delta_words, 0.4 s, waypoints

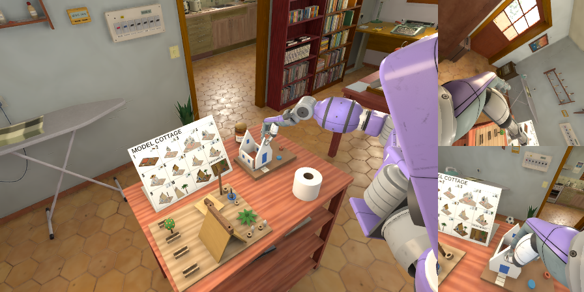R 150 616 816, -33 93 -18, -53 -2 85, 0, tips 15 36 124, 16 54 125, 6 45 63, -10 43 56. L -97 328 73, -23 5 97, 92 -31 23, 96, tips 15 12 123, 21 -106 124, 4 -106 125, -13 -107 122. Base. Camera 1597, -4 61 79, 100 7 0

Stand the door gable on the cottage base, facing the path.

R left 4 down 2 away 7 cw 3t502513496i502487495m500500500r500500500 B500500500
